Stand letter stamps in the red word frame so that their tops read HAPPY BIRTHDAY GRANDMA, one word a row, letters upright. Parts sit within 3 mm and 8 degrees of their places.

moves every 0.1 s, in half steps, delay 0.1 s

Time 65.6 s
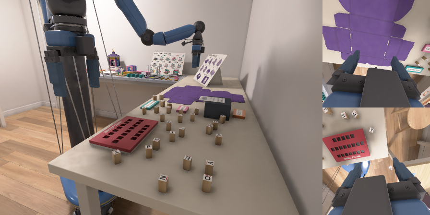C519 R450525354500600500464500407094e409490418 L558525531500600500464500407094e480481540

hold
B501495500
B505483498
B509468497
R499506489 B512456496
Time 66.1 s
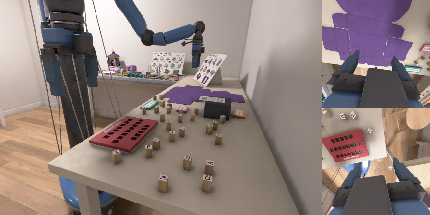C519 R449523349500600499463499407094e408490411 L557525525500600499463499407094e479481533

B513452496
B512456496
B509467497
B505484498
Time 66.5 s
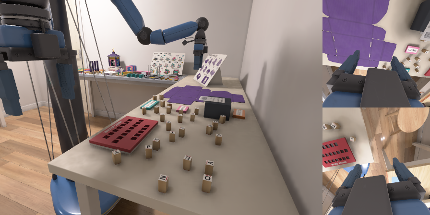C519 R444526324500600501462501407094e405489391 L555524499500600501462501407094e477481512

L501502521
hold
hold
hold
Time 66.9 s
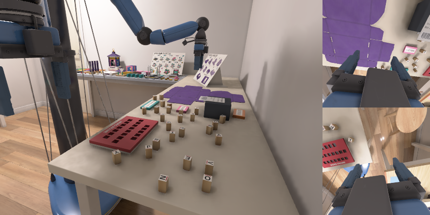C519 R445524327500600500462500407094e405489390 L556525502500600500462500407094e478481511

hold
hold
hold
hold
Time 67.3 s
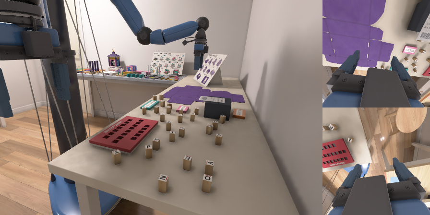C519 R444525324500600500462500407094e404490390 L555525499500600500462500407094e478481511

hold
B500500500
R500504500 L500504500
R498520496e500516500 L499514494e500516500
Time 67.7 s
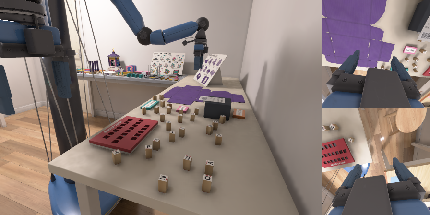C519 R445524326500600500462500407094e404489390 L555525501500600500462500407094e478481511

R498536496e500534500 L499530494e500534500
R498544499e500542500 L498544499e500544500
R502550501e499542502 L500552503e497542500
R500544503e499540502 L500548503e500540500
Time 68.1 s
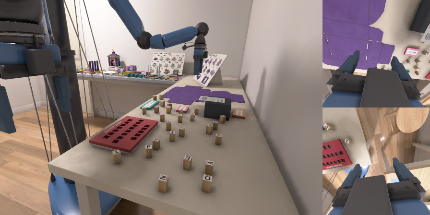C519 R444533325500600500462500407094e404496390 L555533500500600500462500407094e477487511

R500536503e500540500 L500538503e500540500
R500538500e500540500 L500538500e500540500
R498540499e500540500 L498538499e500540500
R498538499e500540500 L498538499e500540500
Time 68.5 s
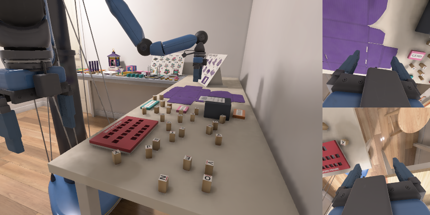C519 R445544325500600500462500407094e404507391 L555544500500600500462500407094e477498511

R500532500e501540498 L500534500e500540500
R500522500e502534497 L500522500e503534500
hold
R500500500
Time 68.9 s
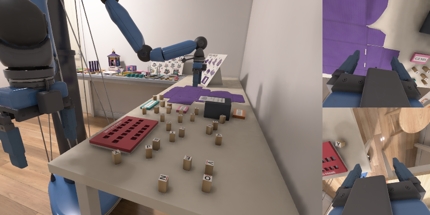C519 R445549325500600500462500407094e404514390 L555549500500600500462500407094e478505511

hold
hold
hold
R502504507500498500460 L500502500500500500460
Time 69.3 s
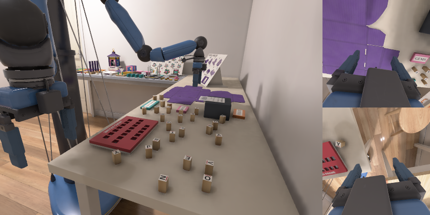C519 R444549325500600500462500407094e404513390 L555548500500600500462500407094e478504511

R508510519500494500460 L500502500500500500460
R520520543500484500460 L499500502500500500460
R529526570500476500500
R541522597500466500500
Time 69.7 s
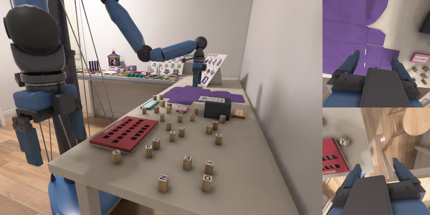C519 R448552332500600500470500405091e404514394 L555549500500600500462500407091e477505511

R550514615500460500460 L500500500500500500460
R554508623501458498461 L500500500500500500461
R554502623501456498500
R554500623500456500500
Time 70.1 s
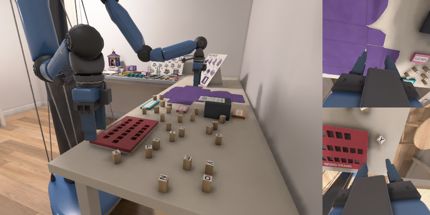C519 R460555361500600499505499400046e400518408 L555549500500600500462500407054e477505511

R554500623502456501500
R553500624503456500500
R555500626503456500500
R556500624501456498500
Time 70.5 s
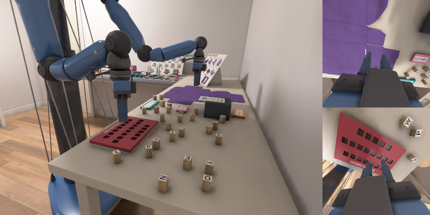C519 R472555388499600499537500407030e400518414 L555549500500600500462500407030e477505511

R556498624501456498500
R556498624503456500500
R556500624503456500500
R556508624503458500500
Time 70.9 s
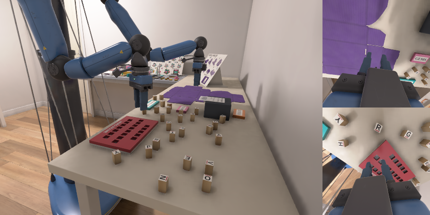C519 R485555415500600499566500425030e408517418 L555549500500600500462500407030e477505511

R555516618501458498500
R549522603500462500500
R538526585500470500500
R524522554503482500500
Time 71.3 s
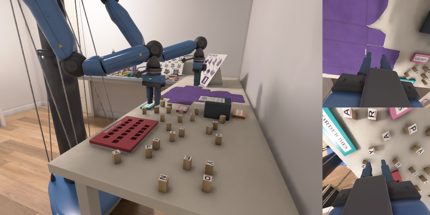C519 R495560438499600499584500446030e418514424 L555549500500600500462500407030e477505511

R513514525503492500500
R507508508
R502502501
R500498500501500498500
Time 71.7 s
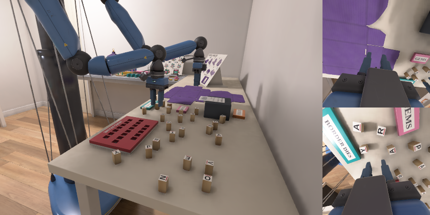C519 R497562441499600500586500449030e419513425 L555549500500600500462500407030e477505511

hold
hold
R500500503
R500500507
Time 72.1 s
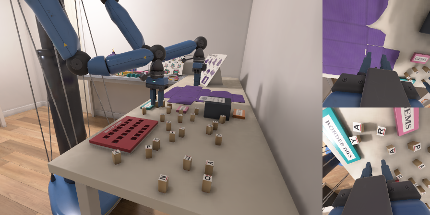C519 R497562441500600500586500449030e419513425 L555549500500600500462500407030e477505511

R499498517
R500498530500498500500
R501500541
R500500546
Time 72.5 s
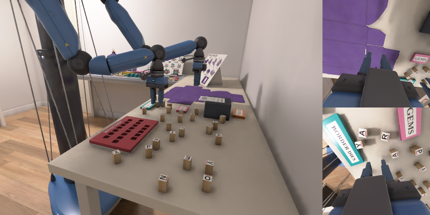C519 R497562446500600500587500450030e420513426 L555549500500600500462500407030e477505511

R498500542
R500500536500498500500
R500500523
R500498510
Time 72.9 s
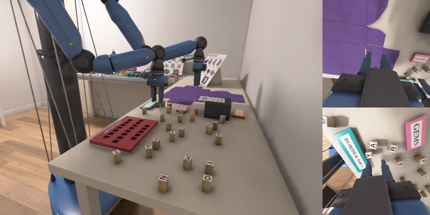C519 R497562455500600500587500451030e422512430 L555549500500600500462500407030e477505511

hold
hold
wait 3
R500500503500502500500 L496504502
R504500505500506500500 L490510507
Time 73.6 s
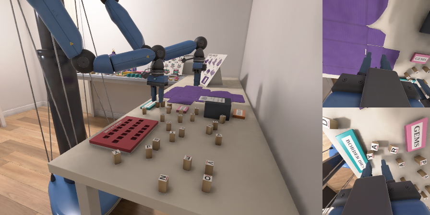C519 R497562456500600500587500451030e422512430 L555549500500600500462500407030e477505511

R509500512500514500500 L473520519
R511500519500522500500 L454528530
R515498527500528500500 L438524538
R518498532500534500500 L429516543
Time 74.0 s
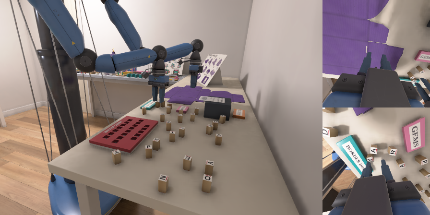C519 R499562459500600500580500440030e425510432 L548554505500600500462500407030e467510514

R518498529500532500500 L434508540
R514498524500526500500 L447502532
R509500515501516498500 L467500520
R504500505500508500500 L484500511
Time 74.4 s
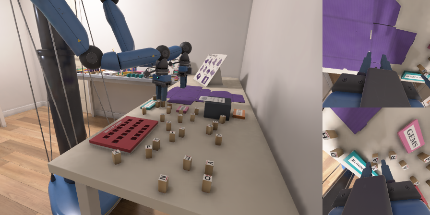C519 R503562465500600500565500424030e429508435 L535555513500600500462500407030e456515517

R502500501 L495500504
hold
hold
hold
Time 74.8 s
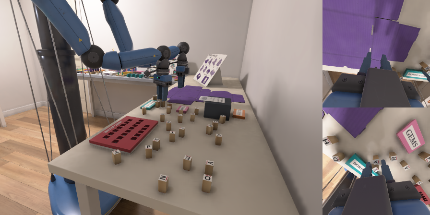C519 R503562465499600500563500423030e429507435 L533555514500600500462500407030e456515517

hold
R503512502
R508526506501500498500
R506528505
R502522501
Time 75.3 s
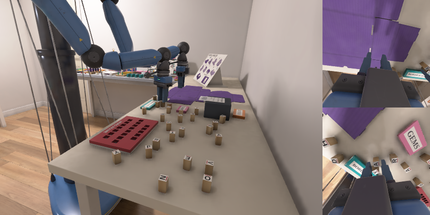C519 R504566466500600500563500423030e430507436 L533555514500600500462500407030e456515517

R500512500
hold
hold
R498498499500500500470
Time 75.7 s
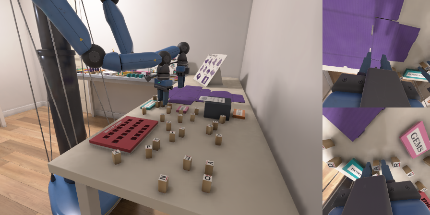C519 R504568466500600500563500423030e430507436 L533555514500600500462500407030e456515517

hold
hold
hold
hold
hold
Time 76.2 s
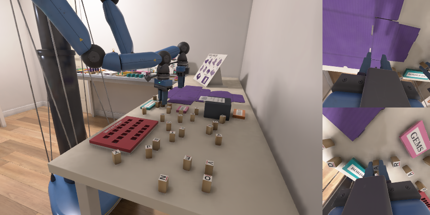C519 R504568466500600500563500423017e430507436 L533555514500600500462500407030e456515517

R500496500 L497500500
R500474500 L496500499500498500500
R500452497500502500500 L494498498500494500500
R494448488500510500500 L485498493500484500500
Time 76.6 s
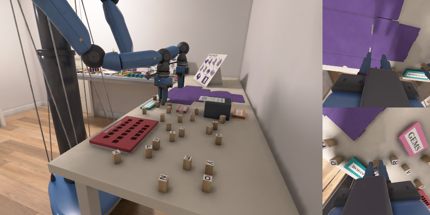C519 R504562466500600500563500422017e430507435 L533555514500600500464500407030e455515517

R488454473500522500500 L474500488500472500500
R478468443499546502500 L465500483500464500500
R467480412499568502500 L461498482500458500500
R459492390500586500500 L457500480500454500500
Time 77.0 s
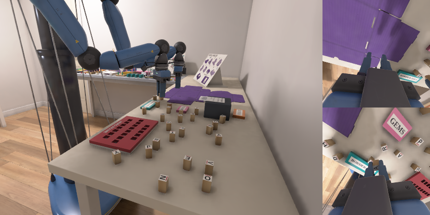C519 R500555454500600500534500406017e424511430 L526555511500600500490500401030e449517516

R454498379500596500500 L457500480500452500500
R452500375499600502500 L457500480500452500500
R452500375499600502500 L457500480500454500500
R454502373497600500500 L456500481499454502500
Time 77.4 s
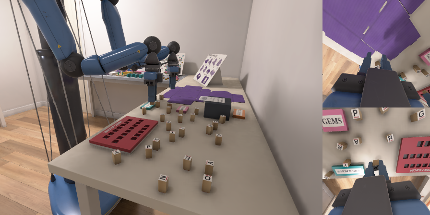C519 R489554426500600501460501408017e412516420 L516555506500600500526500403030e440519516

R454502373497602500500 L456500481499454502500
R452500375499602502500 L459508481500454500500
R451500374500600500500 L460516479500454500500
R454502373499600502500 L465524483500460500500
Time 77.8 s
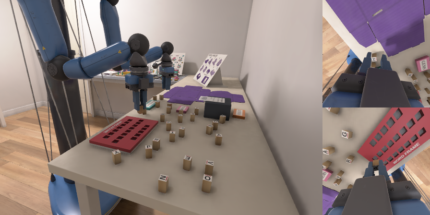C519 R478554399500600501407501462017e403518415 L507557502500600500558500418030e432519517

R456506377499598502500 L471526488500468500500
R462506395497584500500 L482522494500480500500
R469508416497566500500 L491516495500490500500
R482506445499542502500 L497508498
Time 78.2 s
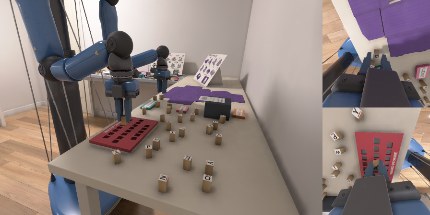C519 R470556378500600500402500520017e401518412 L503562500500600501570500429030e427519518

R492504471499522502500
hold
R500500497498502499500
R500500500
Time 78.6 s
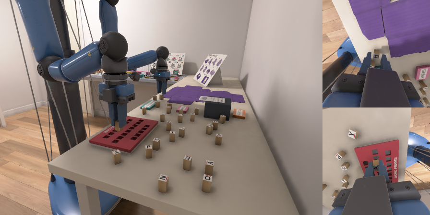C519 R468556372499600500406499535017e401518410 L503562500500600501571500430030e426519518

hold
hold
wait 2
R499514502 L500508500
R499528502 L500518497
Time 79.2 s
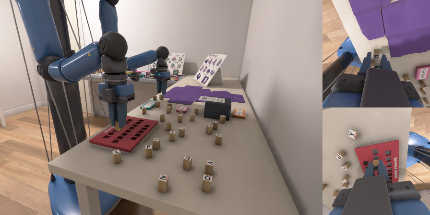C519 R468557372500600500406500535017e401518411 L503562500500600500571500430030e426519518

R499534502 L500520497
R499532502 L498518499
R500526500 L500516500
R500520500 L500512500
